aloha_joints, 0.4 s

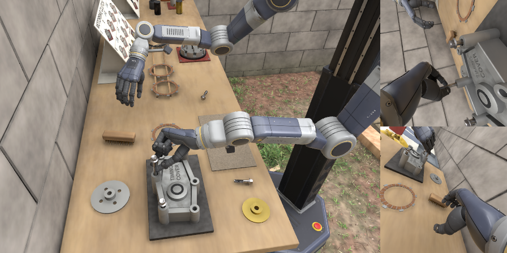R joints 62 46 -45 64 77 -74 -67, 559 -383 103, 21 16 -96, 72 64 26, 63, tips 15 8 125, 21 85 126, 4 86 125, -13 85 122, -28 88 109. L joints -22 31 0 73 22 -40 -93, 651 -55 134, 85 5 -52, -8 100 -3, 0, tips 17 -34 125, 17 -54 126, 7 -45 63, -10 -43 56, -22 -42 51. Torso joints 672. Base. Camera 850 390 718, -42 -60 -68, -83 56 1
[-0.392, 0.535, 0.008, 1.270, 0.392, -0.694, -1.618, 0.00, 0.017, -0.034, 0.125, 0.017, -0.054, 0.126, 0.007, -0.045, 0.063, -0.010, -0.043, 0.056, -0.022, -0.042, 0.051, 1.083, 0.797, -0.787, 1.122, 1.352, -1.293, -1.172, 0.65, 0.015, 0.008, 0.125, 0.021, 0.085, 0.126, 0.004, 0.086, 0.125, -0.013, 0.085, 0.122, -0.028, 0.088, 0.109, 0.672, 0.000, 0.000, 0.000]

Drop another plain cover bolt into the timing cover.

[-0.385, 0.517, -0.002, 1.227, 0.426, -0.637, -1.656, 0.00, 0.019, -0.046, 0.121, 0.018, -0.043, 0.122, 0.007, -0.045, 0.063, -0.010, -0.043, 0.056, -0.021, -0.042, 0.051, 1.084, 0.797, -0.787, 1.121, 1.352, -1.293, -1.172, 0.66, 0.015, 0.008, 0.125, 0.021, 0.086, 0.126, 0.004, 0.085, 0.125, -0.013, 0.085, 0.122, -0.028, 0.088, 0.109, 0.672, 0.000, 0.000, 0.000]
